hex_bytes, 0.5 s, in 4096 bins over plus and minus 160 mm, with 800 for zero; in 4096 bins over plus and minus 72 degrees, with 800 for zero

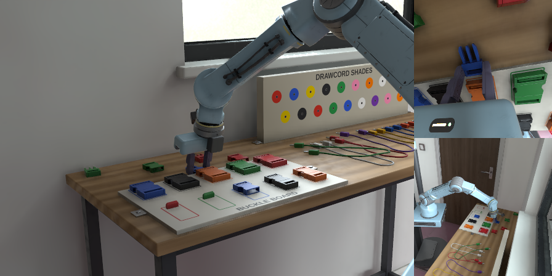R -17 343 1120, -14 97 22, 85 0 53, 33. Base. Camera 1160, -1 24 97, 100 3 0

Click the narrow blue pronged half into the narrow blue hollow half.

7DF8076BB800800800ADA800800800
